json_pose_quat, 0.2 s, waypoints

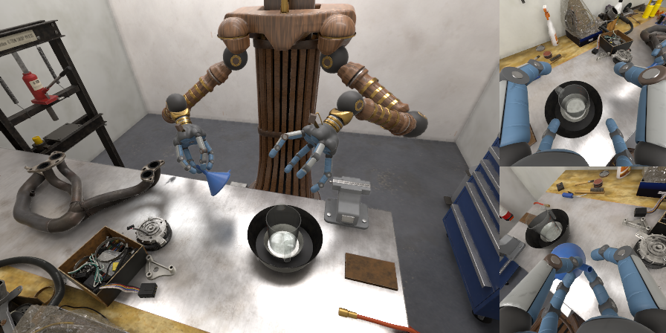R 694 -212 228, 58 50 -64, -14 -72 -68, 11, tips 0 -14 178, 35 0 179, 0 17 180, -35 0 179. L 732 153 305, 65 -52 -55, -14 -79 59, 158, tips 0 88 179, 89 0 179, 0 -89 179, -89 0 179. Camera 1365 213 856, -73 -24 -64, -26 96 -7
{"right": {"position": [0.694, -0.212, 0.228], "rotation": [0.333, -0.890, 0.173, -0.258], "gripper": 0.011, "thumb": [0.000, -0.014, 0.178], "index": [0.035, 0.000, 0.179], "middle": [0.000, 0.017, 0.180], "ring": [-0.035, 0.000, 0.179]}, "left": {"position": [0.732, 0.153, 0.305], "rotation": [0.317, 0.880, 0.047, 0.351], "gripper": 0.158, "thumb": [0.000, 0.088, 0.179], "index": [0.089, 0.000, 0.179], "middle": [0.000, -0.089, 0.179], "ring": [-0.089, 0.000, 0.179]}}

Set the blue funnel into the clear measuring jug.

{"right": {"position": [0.703, -0.191, 0.239], "rotation": [0.402, -0.861, 0.194, -0.243], "gripper": 0.000, "thumb": [0.000, -0.007, 0.175], "middle": [0.000, 0.008, 0.175]}, "left": {"position": [0.730, 0.152, 0.329], "rotation": [0.391, 0.848, 0.075, 0.349], "thumb": [0.000, 0.089, 0.179], "index": [0.088, 0.000, 0.179], "ring": [-0.088, 0.000, 0.179]}}
